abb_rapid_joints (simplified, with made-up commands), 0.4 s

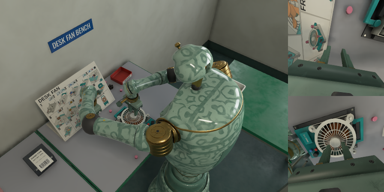R joints 62 4 -71 95 106 -135 42, 400 35 113, -1 0 -100, 100 -3 -1, 34. L joints 87 23 -102 62 113 -85 -24, 585 183 66, 0 1 -100, -100 -1 0, 34. Torso joints 329. Base. Camera -190 639 1231, 42 -50 -76, -77 -64 0
T_ROB_R: MoveAbsJ [62.4,4.4,-70.9,95.4,106.2,-135.1,42.3], v10, fine, tool0;
T_ROB_R: g_MoveTo 33.6;
T_ROB_L: MoveAbsJ [86.9,22.8,-102.3,62.2,113.1,-84.6,-24.3], v10, fine, tool0;
T_ROB_L: g_MoveTo 33.9;
Set_torso [329.0];
Set_base [0.0,0.0,0.0];

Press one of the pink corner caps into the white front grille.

T_ROB_R: MoveAbsJ [64.5,14.2,-68.7,100.3,110.0,-134.8,50.8], v200, fine, tool0;
T_ROB_L: MoveAbsJ [86.9,14.5,-104.0,59.6,113.5,-84.0,-10.7], v200, fine, tool0;
Set_base [0.0,0.1,0.0];
